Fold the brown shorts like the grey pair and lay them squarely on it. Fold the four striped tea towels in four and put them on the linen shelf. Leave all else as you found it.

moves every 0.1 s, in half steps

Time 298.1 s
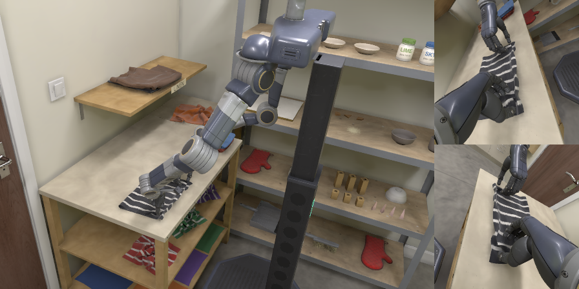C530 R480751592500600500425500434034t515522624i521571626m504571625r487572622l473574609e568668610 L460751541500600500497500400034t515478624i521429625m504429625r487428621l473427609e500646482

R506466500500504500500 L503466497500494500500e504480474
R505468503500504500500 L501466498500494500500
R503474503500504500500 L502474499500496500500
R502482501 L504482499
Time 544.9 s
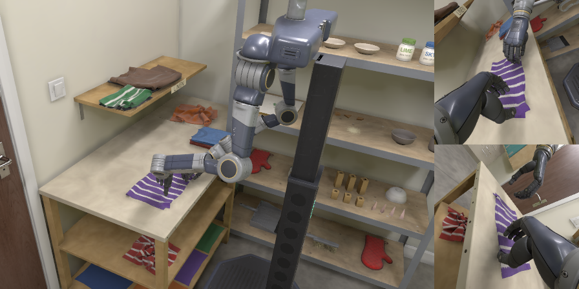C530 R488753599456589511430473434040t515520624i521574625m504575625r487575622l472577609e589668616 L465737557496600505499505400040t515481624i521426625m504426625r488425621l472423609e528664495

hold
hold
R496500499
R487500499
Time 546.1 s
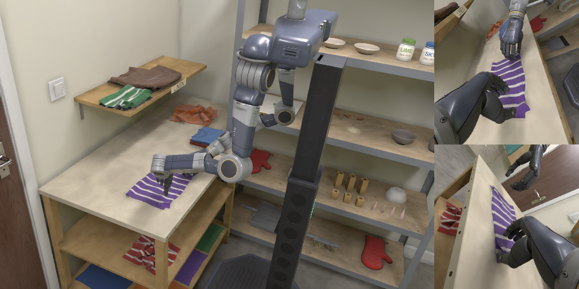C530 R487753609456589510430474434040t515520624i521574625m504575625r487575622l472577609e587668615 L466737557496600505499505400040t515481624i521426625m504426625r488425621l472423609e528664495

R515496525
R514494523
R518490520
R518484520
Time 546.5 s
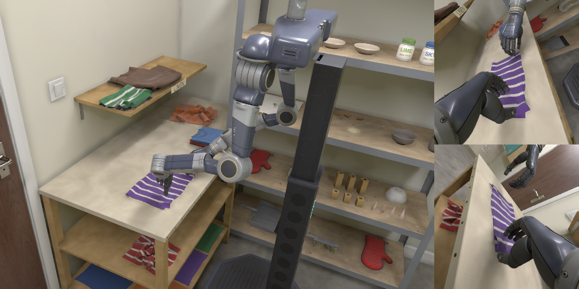C530 R490751614456589511430474434040t515520624i521574625m504575625r487575622l472577609e590668614 L465737557496600505499505400040t515481624i521426625m504426625r488425621l472423609e528664495

R511478518499496496500
R507478519500494492500
R505480519499492488500
R503480518498490486500
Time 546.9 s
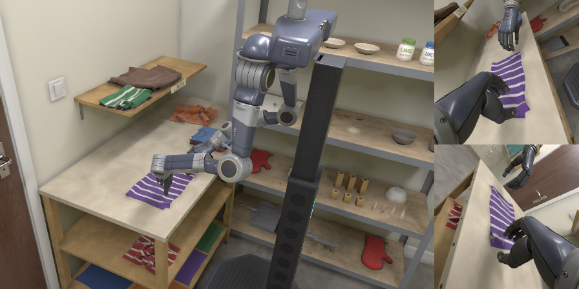C530 R492747618462592508432478430040t515520624i521574625m504575625r487575622l472577609e591668613 L466737557496600505499505400040t515481624i521426625m504426625r488425621l472423609e528664495

R499478519500490484500
R497478519500490484500
R493476520498490486500
R493476520498490486500
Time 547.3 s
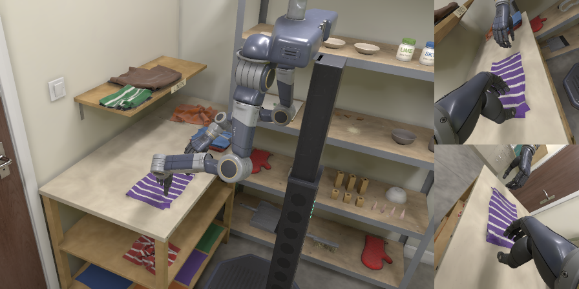C530 R491742622473596504435485425040t515520624i521574625m504575625r487575622l472577609e586668614 L465737557496600505499505400040t515481624i521426625m504426625r488425621l472423609e528664495

R489476520500490484500
R486476518500490484500
R488480516499492488500
R492486510498494492500
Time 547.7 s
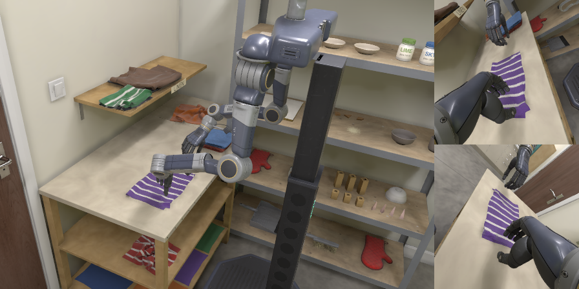C530 R488738626483598502439491421040t515520624i521574625m504575625r487575622l472577609e577669616 L465737557496600505499505400040t515481624i521426625m504426625r488425621l472423609e528664495

R497492505
hold
R502498499500500500500
hold
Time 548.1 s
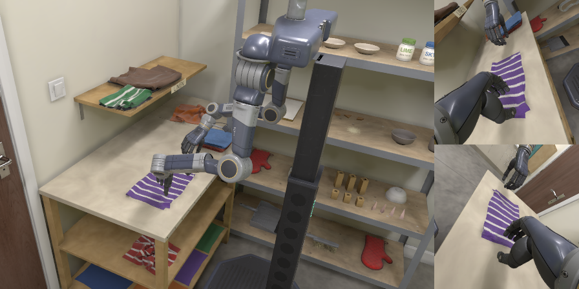C530 R488737626484599502440492421040t515520624i521574625m504575625r487575622l472577609e576669617 L466737557496600505499505400040t515481624i521426625m504426625r488425621l472423609e528664495

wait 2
L502498499
Re500510500 Le500508494
Re502518499 Le500514492
Re504520499 Le502518493
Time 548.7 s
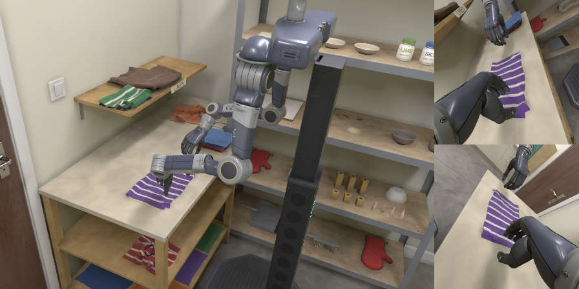C530 R488737626484599502440492421040t515520624i521574625m504575625r487575622l472577609e576671617 L466737557496600505498505400040t515481624i521426625m504426625r488425621l472423609e528665494

R502496499e502520499 L502496501e503518495
Re502524499 Le502522493
Re504528499 Le502524493
Re504530499 Le502528493
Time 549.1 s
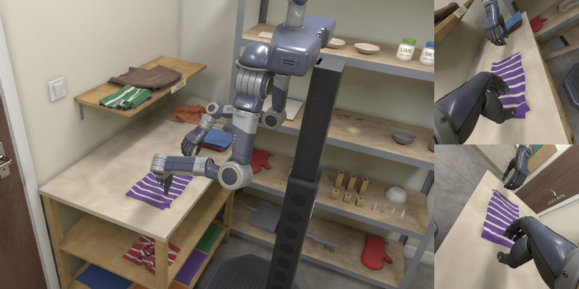C530 R488737626484599502440492421040t515520624i521574625m504575625r487575622l472577609e577676616 L466737557496600505499505400040t515481624i521426625m504426625r488425621l472423609e529670492

Re502532499 Le502530491
Re502536499 Le499532490
Re500538500 Le499534490
Re500540500 Le499536490
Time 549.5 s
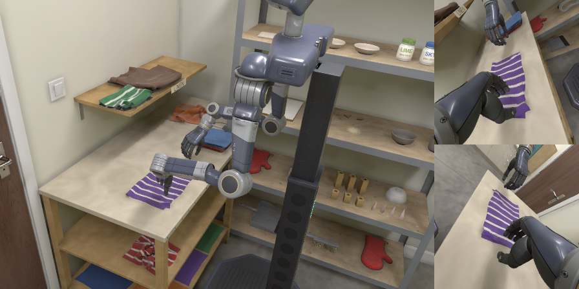C530 R488737626484599502440492421040t515520624i521574625m504575625r487575622l472577609e578684616 L466737557496600505499505400040t515481624i521426625m504426625r488425621l472423609e529677490

Re498540501 Le497536490
Re496540501 Le496536491
Re496540501 Le496536491
Re494540502 Le496536491
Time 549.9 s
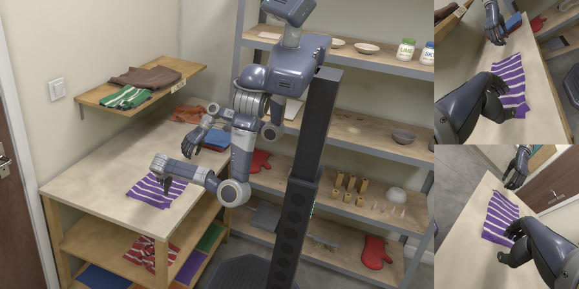C530 R488737626484599502440492421040t515520624i521574625m504575625r487575622l472577609e578693616 L466737557496600505499505400040t515481624i521426625m504426625r488425621l472423609e529685488

Re492540502 Le494534491
Re492540502 Le492534492
Re490540503 Le491534490
Re490540503 Le489534490
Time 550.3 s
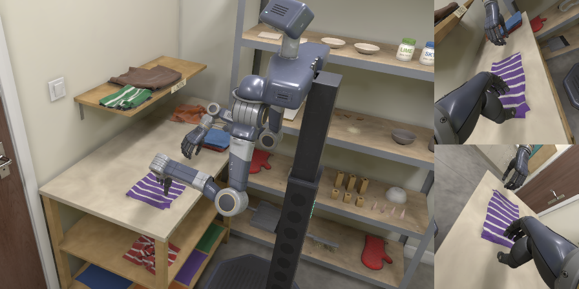C530 R488737626484599502440491421040t515520624i521574625m504575625r487575622l472577609e577702616 L466737557496600505499505400040t515481624i521426625m504426625r488425621l472423609e528693486

Re489540505 Le490534492
Re489540505 Le488534493
Re486540504 Le487534491
Re485540504 Le485534491
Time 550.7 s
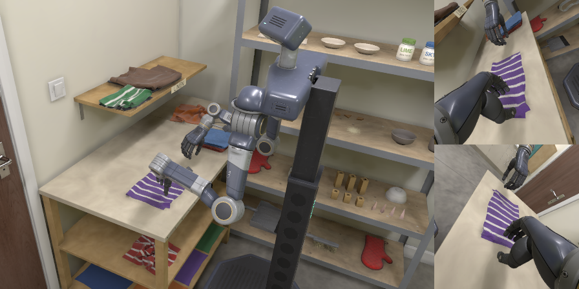C530 R488737626484599502440491421040t515520624i521574625m504575625r487575622l472577609e575711617 L466737557496600505499505400040t515481624i521426625m504426625r488425621l472423609e525701485

Re483540505 Le485532491
R502500501e483538505 Le483532490
Re481538505 Le483530490
Re483532506 Le485526491
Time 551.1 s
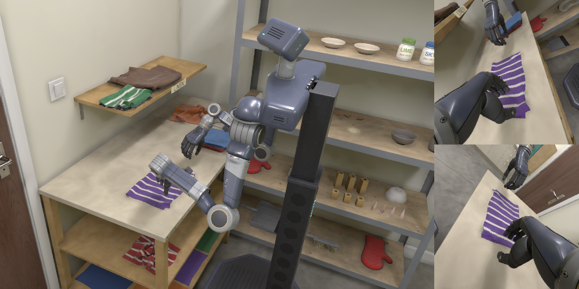C530 R488737626484599502440492421040t515520624i521574625m504575625r487575622l472577609e571719618 L466737557496600505499505400040t515481624i521426625m504426625r488425621l472423609e522708483

R502500499e485526506 Le488520495
Re488520503 Le490516494
Re488518503 L502502499e491514496
Le493512498
